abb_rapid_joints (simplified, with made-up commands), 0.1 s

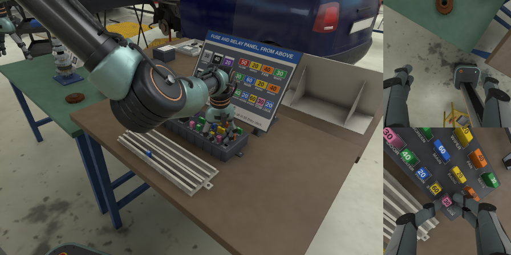R joints -2 43 78 42 -71 53, 418 -534 928, 12 -5 -99, 48 -87 10, 20, tips 0 -19 144, 12 19 146, -12 17 146. L joints 23 21 92 21 -114 91, 514 360 1084, 0 0 -100, 0 -100 0, 126, tips 0 75 145, 12 -74 147, -12 -74 147. Torso joints 931. Base. Camera -226 -625 1442, 78 23 -59, 29 -96 1
T_ROB_R: MoveAbsJ [-2.5,43.0,77.5,42.4,-71.2,52.7], v10, fine, tool0;
T_ROB_R: g_MoveTo 19.9;
T_ROB_R: Set_thumb [0.0,-18.9,144.5];
T_ROB_R: Set_index [11.5,18.9,146.5];
T_ROB_R: Set_middle [-11.5,17.3,146.1];
T_ROB_L: MoveAbsJ [22.6,21.1,91.6,21.4,-114.0,90.6], v10, fine, tool0;
T_ROB_L: g_MoveTo 126.1;
T_ROB_L: Set_thumb [0.0,75.1,145.4];
T_ROB_L: Set_index [11.5,-74.1,146.5];
T_ROB_L: Set_middle [-11.5,-74.1,146.5];
Set_torso [931.4];
Set_base [0.0,0.0,0.0];

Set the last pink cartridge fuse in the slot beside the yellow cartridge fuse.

T_ROB_R: MoveAbsJ [-3.6,44.8,80.3,43.8,-72.4,54.5], v150, fine, tool0;
T_ROB_R: g_MoveTo 26.9;
T_ROB_R: Set_thumb [0.0,-25.0,147.2];
T_ROB_R: Set_index [11.5,18.6,146.4];
T_ROB_R: Set_middle [-11.5,18.6,146.5];
T_ROB_L: MoveAbsJ [22.6,21.1,91.6,21.4,-114.1,90.7], v10, fine, tool0;
Set_base [-0.1,-0.1,0.0];
